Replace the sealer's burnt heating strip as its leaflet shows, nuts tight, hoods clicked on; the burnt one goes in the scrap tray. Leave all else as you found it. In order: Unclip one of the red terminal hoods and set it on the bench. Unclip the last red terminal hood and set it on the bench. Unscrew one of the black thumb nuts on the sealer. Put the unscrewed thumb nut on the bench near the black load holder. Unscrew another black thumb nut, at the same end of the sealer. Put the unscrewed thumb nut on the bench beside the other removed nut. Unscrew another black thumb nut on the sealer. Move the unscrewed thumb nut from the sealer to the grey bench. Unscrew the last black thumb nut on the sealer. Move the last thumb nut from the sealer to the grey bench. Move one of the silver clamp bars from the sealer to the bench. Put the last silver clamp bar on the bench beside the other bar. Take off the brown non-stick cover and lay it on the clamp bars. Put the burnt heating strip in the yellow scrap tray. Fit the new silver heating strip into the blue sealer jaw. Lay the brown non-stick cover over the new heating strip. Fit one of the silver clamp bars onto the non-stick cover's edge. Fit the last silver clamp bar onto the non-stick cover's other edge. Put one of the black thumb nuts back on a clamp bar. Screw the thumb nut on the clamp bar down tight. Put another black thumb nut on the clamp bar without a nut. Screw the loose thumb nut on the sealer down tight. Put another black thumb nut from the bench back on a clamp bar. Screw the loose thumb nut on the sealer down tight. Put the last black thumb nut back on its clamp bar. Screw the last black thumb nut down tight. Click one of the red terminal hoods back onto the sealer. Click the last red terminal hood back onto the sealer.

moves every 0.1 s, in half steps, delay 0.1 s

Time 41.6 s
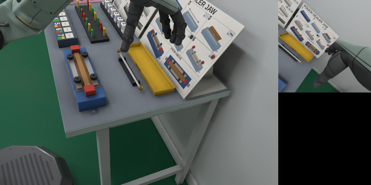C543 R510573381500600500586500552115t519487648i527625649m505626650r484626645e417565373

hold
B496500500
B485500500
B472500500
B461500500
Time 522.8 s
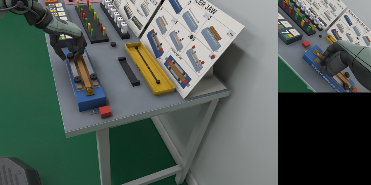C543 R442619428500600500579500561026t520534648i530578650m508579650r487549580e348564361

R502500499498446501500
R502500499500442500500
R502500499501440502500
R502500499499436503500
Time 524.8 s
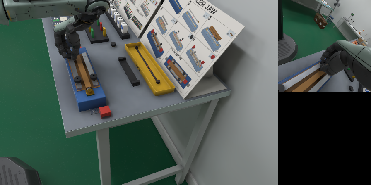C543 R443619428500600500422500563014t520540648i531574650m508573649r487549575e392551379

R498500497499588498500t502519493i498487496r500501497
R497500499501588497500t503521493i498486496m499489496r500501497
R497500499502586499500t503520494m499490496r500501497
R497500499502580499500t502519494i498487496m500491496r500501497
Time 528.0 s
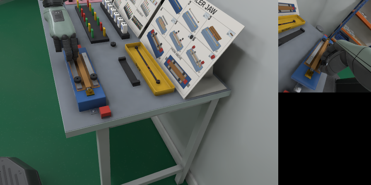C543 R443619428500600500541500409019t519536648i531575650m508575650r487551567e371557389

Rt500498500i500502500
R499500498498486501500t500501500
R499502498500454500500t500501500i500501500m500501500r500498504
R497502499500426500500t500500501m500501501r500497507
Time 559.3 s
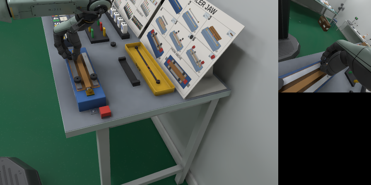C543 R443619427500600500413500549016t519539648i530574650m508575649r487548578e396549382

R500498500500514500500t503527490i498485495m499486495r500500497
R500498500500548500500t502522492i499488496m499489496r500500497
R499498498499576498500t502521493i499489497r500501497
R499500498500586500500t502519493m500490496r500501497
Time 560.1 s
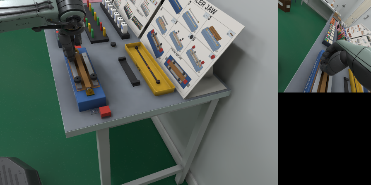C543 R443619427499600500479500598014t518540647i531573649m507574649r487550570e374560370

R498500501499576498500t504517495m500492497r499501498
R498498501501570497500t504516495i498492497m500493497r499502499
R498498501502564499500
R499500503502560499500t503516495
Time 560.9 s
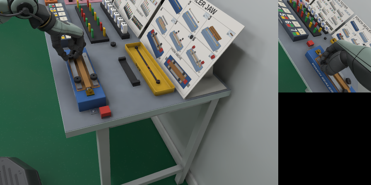C543 R442619427500600500574500568014t518540648i531573649m507573649r486552568e349564361

R501498502499548498500
R501498502501550497500
R501498502500552500500t504520493i498491497m500492496
R501498502500552500500t504521493i498490497m500491496
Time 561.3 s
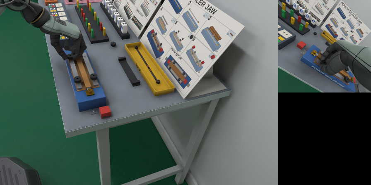C543 R442619428500600500594500535014t518540648i531573649m507573649r486552568e347564360

R501498502500554500500t504522492
R501498502498558501500t505522492
R501498502498564501500t505521493
R504498502498570501500
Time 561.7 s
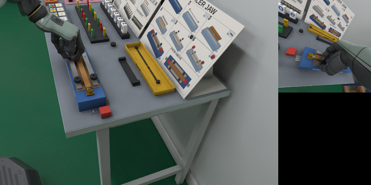C543 R442619428500600501600500494014t518540647i531573649m508573649r486552568e351564364

R504498502498574501500t505520494i498491497m500492497
R504498502498580501500t505519494i498492497
R504498502499582503500t505518494m500493497
R503498501498580504500t505516495i498493498
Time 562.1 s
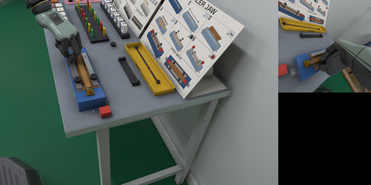C543 R442619428501600501580500440014t518540648i531572649m508573649r486552568e360562376

R503498501497570502500t504511497i499496498m500496498
R503498501498542501500t501503500i500499500m500499500
R503498501499518503500t500499500i501500500m500501500
Ri500501500
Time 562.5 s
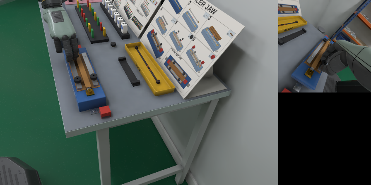C543 R443619428502600500543500410015t517539648i531573649m507574649r486552568e370557388

Rt501499500
Ri500502500m500500499
Rt501498500i500503500m500502500
Rm500502500
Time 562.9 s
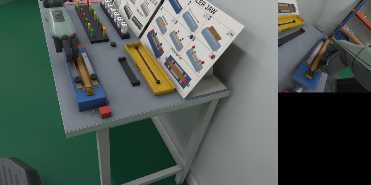C543 R443619428501600500541500409018t517537648i531574649m507576649r486552568e371557389

Rm500502500
hold
Rt500499500i500501500r500499502
R497500499500498500500t501499500m501500500r500498506
R497500499500474500500t501498500i500502500
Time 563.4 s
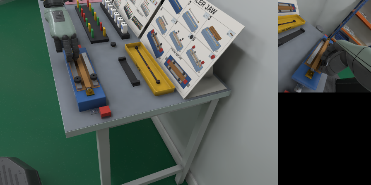C543 R443619428500600500541500409023t518536648i531576649m507578649r486552568e371557389

R497502499500440500500m501500501r500499506
R498500497500420500500r501499506
R498500497500416500500r501499505
R499500498502418499500i500500501r501499504
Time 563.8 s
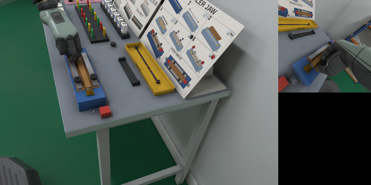C543 R443619428499600500573500431025t519534648i531578649m508579650r486550576e363561380

R499500498502422499500r500499502
R499500498502428499500t501500501
R499500498502432499500
R499500498502436499500
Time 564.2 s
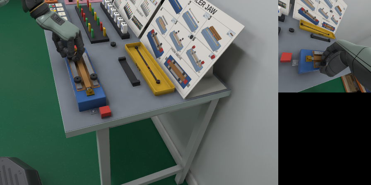C543 R442619428499600499599501484026t519534648i531578650m509579650r487548580e353564367

R499500498502442499500
R500500500503446498500
R502500499502448499500
R502498499502450499500
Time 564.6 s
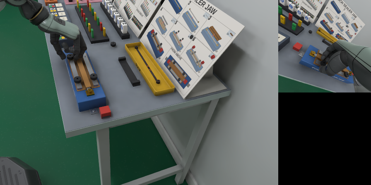C543 R442619428500600500595500530025t520534649i531578650m509579650r487548580e348564361

R502500499502452499500
R501500497500452500500
R502500499501452502500
R502500499501448502500
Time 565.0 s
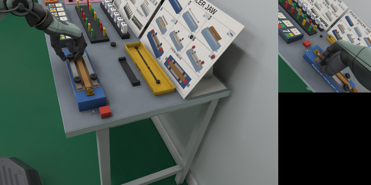C543 R442619427500600499577500563025t520534649i531578650m509579650r487548580e348564361

R499500498500446500500
R502500499500442500500
R502500499500438500500
R503500501501434502500
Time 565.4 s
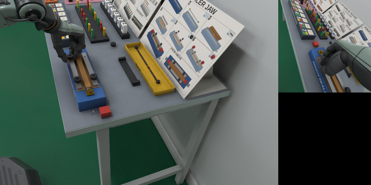C543 R442619427501600500544500590025t520534649i531578650m509579650r487548580e355564363

R502500499499428503500
R502500499498422501500
R503500501498418501500
R503500501498414501500
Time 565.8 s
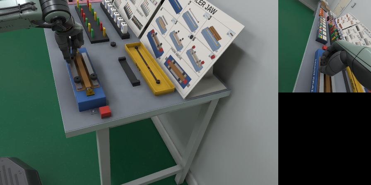C543 R443619427501600500490500600025t520534649i531578650m509579650r487548580e370561368

R503500501498412501500t500501500i500498500m500499500
R503500501497412502500t500505500i500495500m500496500
R500498500497412502500t500506500i500494500m500495500
R500498500498434501500i500498500m500495500
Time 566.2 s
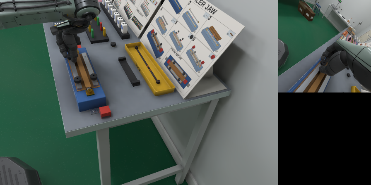C543 R443619427501600501430500572023t520535649i531577650m509577650r487548580e389553377

R500498500498472501500t500508497i499494498m499497498r500500499
Rt501516494i498490496m499494496r500500496
Rt501517494i498489496m499494496
Rt502519493i498489496m500493496r500500496
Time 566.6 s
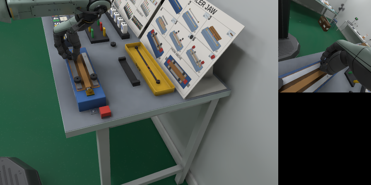C543 R443619428500600501412500548015t519540648i531574650m508574649r487548578e395549382

Rt504528489i497485495m500488495r500500497
Rt504531487i497484494m500487494r500500497
R499494498t504533486i497482493m499485494r500500497
Rt504532486m499486494r500501497
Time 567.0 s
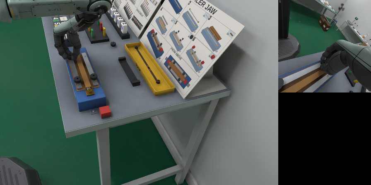C543 R443619428500600500413500548013t519541648i531573650m508573648r487548574e395549382

Rt504530487i497483494r500501497
Rt504528489i497484495m500488495r500501497
Rt504525490i497486495m500489495r500501497
Rt503522492i497487496m500490496
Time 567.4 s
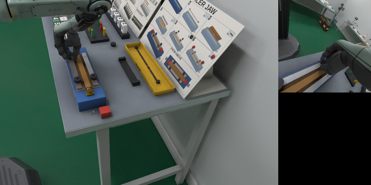C543 R443619427500600500413500548013t519541648i531573650m507573649r487549570e395549382

Rt503520493i498488496m500491496r500502499
Rt503518494i498489496m500493497r500502499
Rt502516495i498490497
Rt502515495i498491497m500494498
hold
R500496500500512500500t502516495i498490497
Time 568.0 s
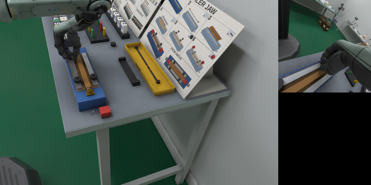C543 R443619427500600500413500548014t519540648i531573650m508573649r487552567e395549382

R499496498500546500500t502517495m500493497
R499496498500576500500
R497496499500588500500
R497498499500590500500t502515495m500494497
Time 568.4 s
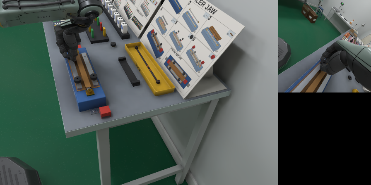C543 R443619427500600500439500579014t519540648i531574650m508573649r487552567e388554376

R497498499502590499500
R497496499501588497500t503513496i498491497m500495498
R497496499501582497500
R498498501501576497500t503514496m500494498
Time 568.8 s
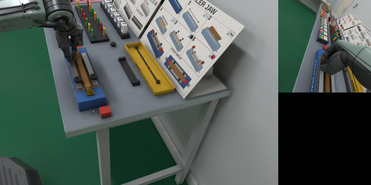C543 R443619427499600499503501600014t518540648i531573650m508574649r487552567e369561368

R500496500501570497500t504514496
R500496500501564497500
R500498500501560497500
R500496500501556497500
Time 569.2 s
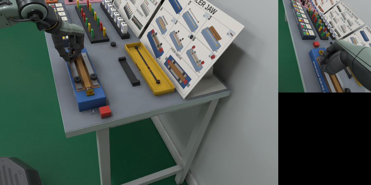C543 R442619427499600500552500585015t516540648i531573650m508574650r487552567e354564363

R500496500500554500500t507513496i498492497
R500496500500552500500
R500496500499550498500
R500496500499550498500t510516495m499492496
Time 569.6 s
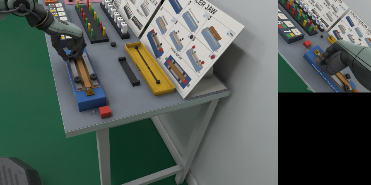C543 R442619428500600500582500557015t515539648i531573650m508575650r487552567e348564361

R498498501502552499500t510518494i498492497m499492496
R500498500500554500500t509519494i498491497
R502498499500554500500t508522493i498489497m500489496
R502498499500556500500t508525491i498487496m500487495
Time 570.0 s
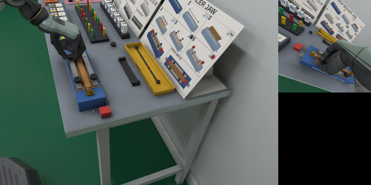C543 R442619428500600500598500521013t517541648i531572649m508575649r487552567e348564361

R502498499498560501500t509525491
R502498499498564501500t510523492i497490496
R502498499498546501500t511519494i497493497m499489495
R501498497498520501500t512516495i497495498m499491496
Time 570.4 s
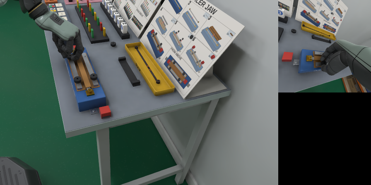C543 R442619428500600501597500477012t514541648i531570649m509575650r487552567e353564366

Rt514514496i498496499m499492497
Rt513514496m499491496
Rt511512497i499496499m499492497
Rt504506499i499498499m500496499
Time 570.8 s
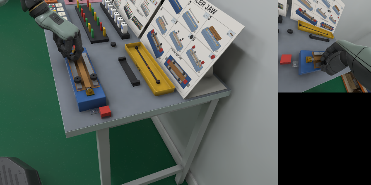C543 R442619429500600500596500474014t516540648i531571650m508575650r487552567e354564368

Rt499500500i500500499m501500500
Rt499500500i500501500m501501500
Rt500500499
Rt501500499i499501500m500501499
Rt501499500i499502500m500502500
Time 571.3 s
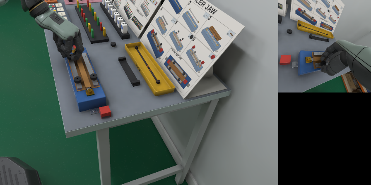C543 R442619428500600500596500473017t514538648i532572650m509576650r487552567e354563368

Rt501495500i499506499m500505500r500499502
Rt503494500i499507499r500498506
Rt504496501i500507500m500502500
Ri500503501m500499500r500499506
